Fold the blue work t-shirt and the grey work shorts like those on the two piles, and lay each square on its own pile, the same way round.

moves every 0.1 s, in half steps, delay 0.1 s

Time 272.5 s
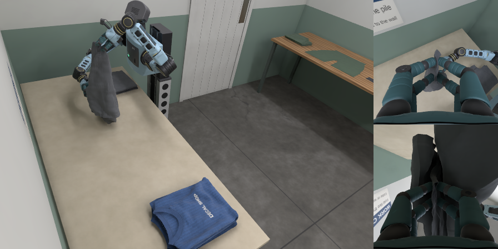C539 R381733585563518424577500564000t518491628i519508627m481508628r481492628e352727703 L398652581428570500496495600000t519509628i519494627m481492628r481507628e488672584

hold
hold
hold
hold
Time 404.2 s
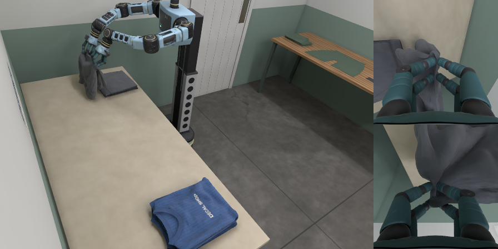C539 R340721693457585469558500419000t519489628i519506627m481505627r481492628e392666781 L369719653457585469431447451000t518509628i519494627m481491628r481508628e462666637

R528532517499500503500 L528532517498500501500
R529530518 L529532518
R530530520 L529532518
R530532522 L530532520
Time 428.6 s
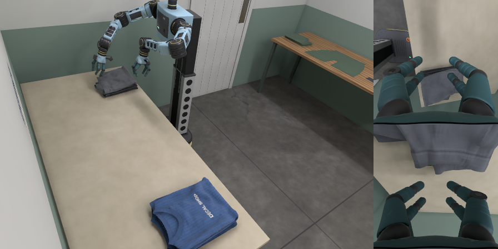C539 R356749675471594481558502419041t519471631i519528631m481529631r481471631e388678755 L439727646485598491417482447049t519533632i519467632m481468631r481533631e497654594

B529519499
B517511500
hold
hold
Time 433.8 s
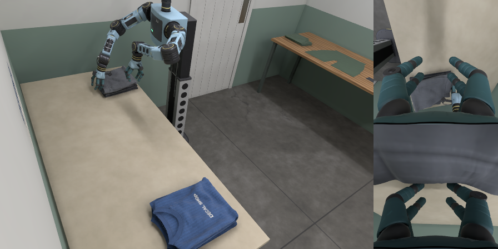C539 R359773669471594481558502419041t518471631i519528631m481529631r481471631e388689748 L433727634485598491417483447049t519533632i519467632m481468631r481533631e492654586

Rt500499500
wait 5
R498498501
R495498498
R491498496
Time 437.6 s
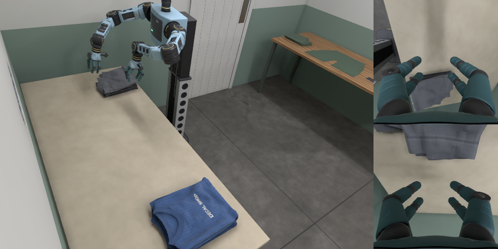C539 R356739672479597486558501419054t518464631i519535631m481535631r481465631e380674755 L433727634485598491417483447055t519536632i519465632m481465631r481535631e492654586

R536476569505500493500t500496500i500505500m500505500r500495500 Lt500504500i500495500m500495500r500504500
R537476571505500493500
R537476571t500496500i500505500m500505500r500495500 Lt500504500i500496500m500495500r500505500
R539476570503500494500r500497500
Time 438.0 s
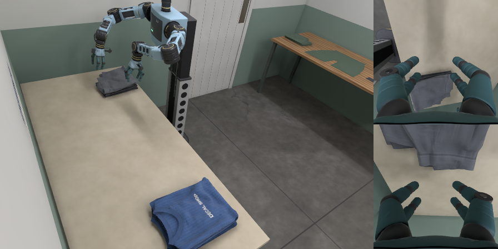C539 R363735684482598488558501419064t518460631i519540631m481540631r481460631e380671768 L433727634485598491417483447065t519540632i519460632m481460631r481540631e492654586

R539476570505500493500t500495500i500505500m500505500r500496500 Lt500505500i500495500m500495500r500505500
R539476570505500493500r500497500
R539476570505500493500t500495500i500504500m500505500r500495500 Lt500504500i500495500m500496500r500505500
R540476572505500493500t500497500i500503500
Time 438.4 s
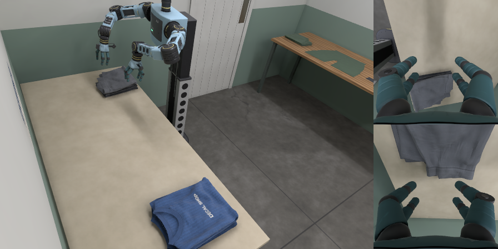C539 R368731694485598490558501419072t518456631i519544631m481544631r481456631e381670776 L433727634485598491417483447073t519545632i519456632m481456631r481544632e492654586

R539476570505500493500t500496500i500505500m500504500r500495500 Lt500504500i500496500m500495500r500505500
R539476570505500493500e519476558
R539476570505500493500t500496500i500505500m500505500r500495500 Lt500505499i500495499m500495499r500504499
R539476570505500493500t500497500m500504500
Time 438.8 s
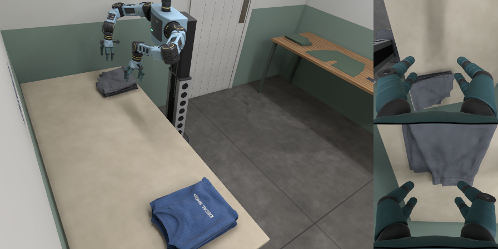C539 R375727707489599492558500419082t518451631i519549631m481549631r481451631e385666788 L433727634485598491417483447082t519549632i519451632m481451631r481549632e492654586

R538476568t500497500i500503500m500504500r500496500 Lt500503500i500496500m500497500r500503500
R533480559504500495500t500498500i500502500r500498500 Lm500498500
R528484546504500495500 Lt500501500r500502500
R518490529
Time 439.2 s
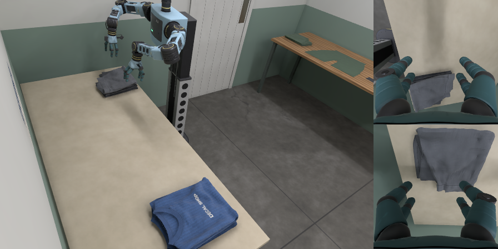C539 R381723717491599494558500419088t518448631i519552631m481553631r481447631e390663797 L433727634485598491417483447090t519553631i519447631m481447631r481552631e492654586

hold
hold
hold
hold
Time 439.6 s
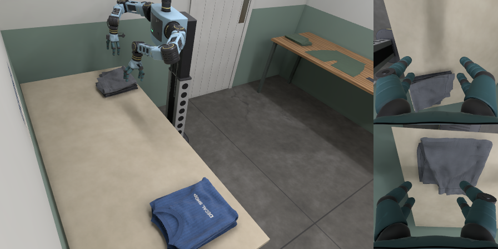C539 R382722719493600495558500419089t518447631i519553631m481553631r481447631e390662798 L433727634485598491417483447090t519553631i519447631m481447631r481553631e492654586

hold
hold
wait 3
B497501500
B487502500
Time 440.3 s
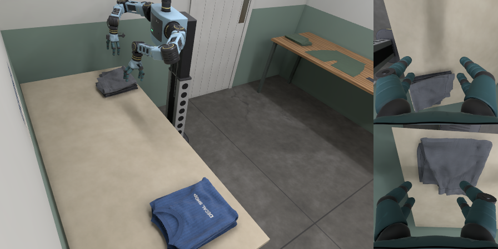C539 R382722719493600495558500419089t518447631i519553631m481553631r481447631e391662798 L433727634485598491417483447090t519553631i519447631m481447631r481553631e492654586

B473504500
B459506500
B449508500
B442509501
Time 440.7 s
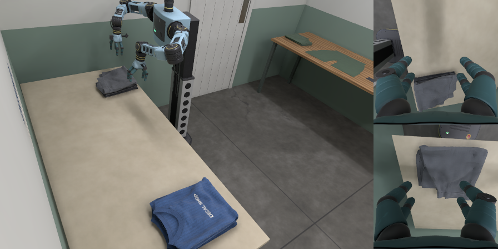C539 R391723722493600496558500419089t518447631i519553631m481553631r481447631e400662802 L441728637486599491417483447090t519553631i519447631m481447631r481553631e502654589

B439510501
B440509501
B446508500
B454507500
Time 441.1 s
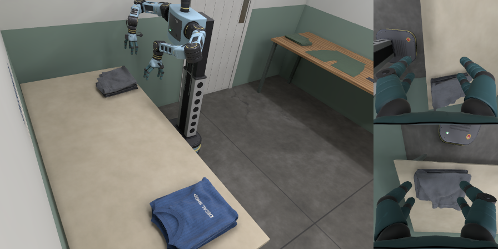C539 R419722732493600495559501419089t518447631i519553631m481553631r481447631e429662811 L470727647485598491417482447090t519553631i519447631m481447631r481553631e532654599

B466506500
B479504500
R496502497
hold
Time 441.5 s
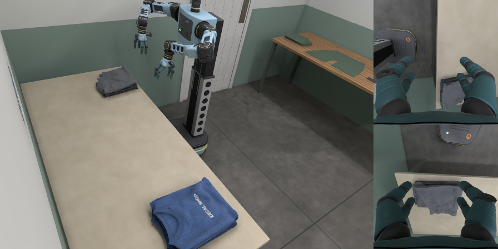C539 R432722736492600495559501419089t518447631i519553631m481553631r481447631e439662814 L483727651484598491417482447090t519553631i519447631m481447631r481553631e541654602

hold
hold
hold
hold
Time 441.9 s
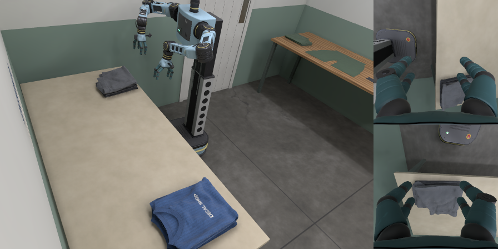C539 R430723735493600496559500419089t518447631i519553631m481553631r481447631e439662814 L481728651485599491417483447090t519553631i519447631m481447631r481553631e541654602

hold
hold
hold
hold
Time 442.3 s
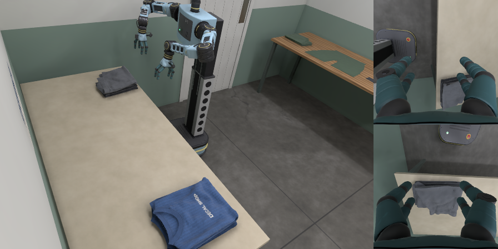C539 R431722736493600495559501419089t518447631i519553631m481553631r481447631e439662814 L482727651485598491417482447090t519553631i519447631m481447631r481553631e541654602

hold
hold
hold
hold
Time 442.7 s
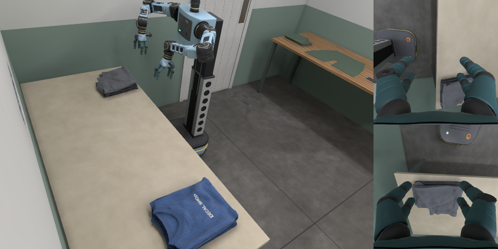C539 R431722736493600495559500419089t518447631i519553631m481553631r481447631e439662814 L482727651485598491417483447090t519553631i519447631m481447631r481553631e541654602

hold
hold
hold
hold
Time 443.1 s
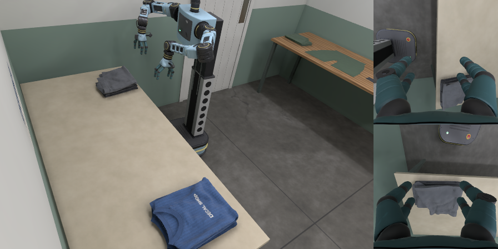C539 R431723736493600495559500419089t518447631i519553631m481553631r481447631e439662814 L482727651485598491417483447090t519553631i519447631m481447631r481553631e541654602

hold
hold
hold
hold
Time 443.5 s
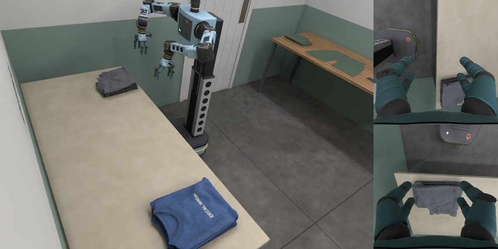C539 R431722736493600495559501419089t518447631i519553631m481553631r481447631e439662814 L482727651485598491417483447090t519553631i519447631m481447631r481553631e541654602

done
